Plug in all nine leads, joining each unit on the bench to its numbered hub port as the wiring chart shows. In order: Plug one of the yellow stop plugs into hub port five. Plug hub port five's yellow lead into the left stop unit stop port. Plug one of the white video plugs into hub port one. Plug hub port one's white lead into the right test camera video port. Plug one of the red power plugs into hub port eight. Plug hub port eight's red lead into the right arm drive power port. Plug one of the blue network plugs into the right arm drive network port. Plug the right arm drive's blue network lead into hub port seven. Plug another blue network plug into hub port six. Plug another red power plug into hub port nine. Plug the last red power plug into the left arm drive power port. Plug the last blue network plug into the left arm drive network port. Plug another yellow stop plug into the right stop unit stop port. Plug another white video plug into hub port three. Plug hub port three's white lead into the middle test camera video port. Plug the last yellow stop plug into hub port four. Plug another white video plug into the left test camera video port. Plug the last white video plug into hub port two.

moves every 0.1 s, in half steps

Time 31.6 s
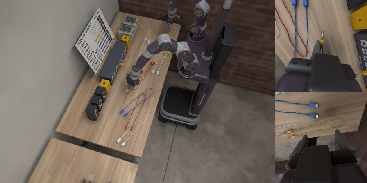C558 R571858637500600499529501596094e602743612 L481870481473594480440500580013e540761499

L472490500500534500500
L472492500501534502500
L470492501501534502500
L472494500500534500500
L473496502500536500500
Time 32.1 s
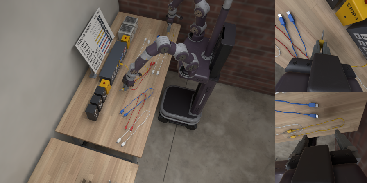C558 R571858637500600499529501596094e602743612 L474868482468594489465500594013e538762496

L471496503501536502500
L470496501499534503500
L473498502498534501500
L474502504500536500500
L474504504500536500500
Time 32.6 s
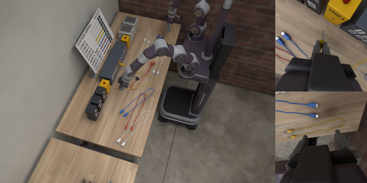C558 R571858637500600499529501596094e602743612 L464869482466594501501500600013e534766493

L477510503501534502500
L482516503501532502500
L486520503500526500500
L489522504500520500500
L490524506
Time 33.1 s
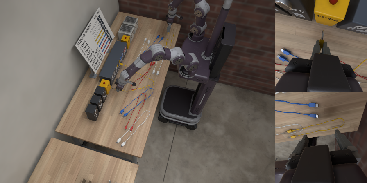C558 R571858637500600499529501596094e602743612 L459874483468594510529499596013e529774490

L489520504
L489510504
L489502504
hold
L501498502
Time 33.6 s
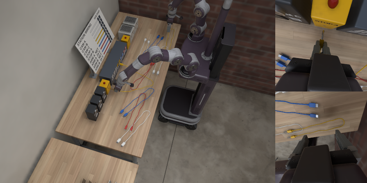C558 R571858637500600499529501596094e602743612 L456877484468594510529499596013e527778490

hold
hold
hold
L496498501
L493496503
L491496504
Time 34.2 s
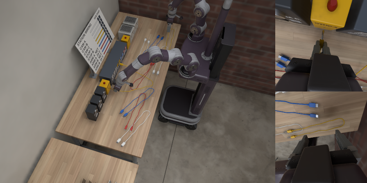C558 R571858637500600499529501596094e602743612 L454877485468594510529499596013e526778490

L491496504
L491498504
L493498503
L493498503
L491496504
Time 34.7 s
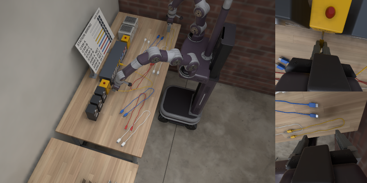C558 R571858637500600499529501596094e602743612 L452877486468594510529499596013e525780491

L491496504
L490498502
L491498504
L488498503499500503500
L486498503
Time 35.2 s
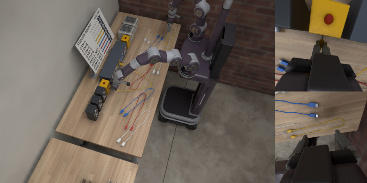C558 R571858637500600499529501596094e602743612 L449877487468594510530499595013e523782492

L486498503
L488496503
L486498503
L483498505
L479498506500500506500
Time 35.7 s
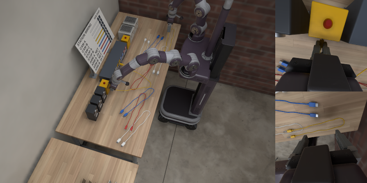C558 R571858637500600499529501596094e602743612 L447877487469594510530500595013e522785492

L477498507
L481498506
L483498505501500504500
L479498506
L474498506
